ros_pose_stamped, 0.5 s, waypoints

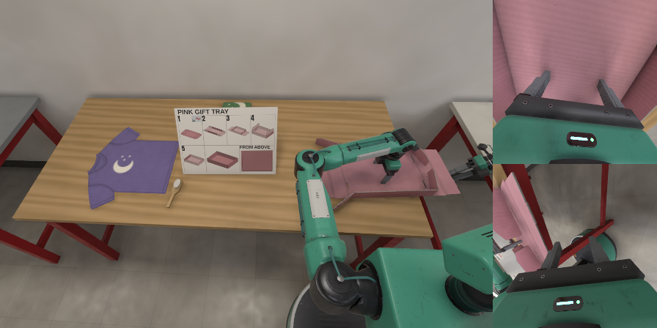R 613 -423 766, -5 71 -70, 3 -70 -71, 56. L 593 -79 815, 0 0 -100, -100 -6 0, 95. Base. Camera -63 437 1777, 58 6 -81, 5 -100 -4
right_pose: {position: {x: 0.6129, y: -0.4226, z: 0.7655}, orientation: {x: -0.923, y: -0.022, z: 0.015, w: 0.384}}
right_gripper: {position: 0.0562}
left_pose: {position: {x: 0.5929, y: -0.0788, z: 0.8148}, orientation: {x: -0.729, y: 0.685, z: 0.000, w: 0.001}}
left_gripper: {position: 0.0955}
base: {forward: 0.0000, left: 0.0000, turn_left: 0.000}

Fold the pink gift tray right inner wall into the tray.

right_pose: {position: {x: 0.6132, y: -0.4007, z: 0.7812}, orientation: {x: -0.923, y: -0.023, z: 0.016, w: 0.384}}
left_pose: {position: {x: 0.5911, y: -0.0793, z: 0.7988}, orientation: {x: -0.728, y: 0.685, z: 0.002, w: 0.002}}
left_gripper: {position: 0.0959}
base: {forward: 0.0000, left: -0.0001, turn_left: 0.000}
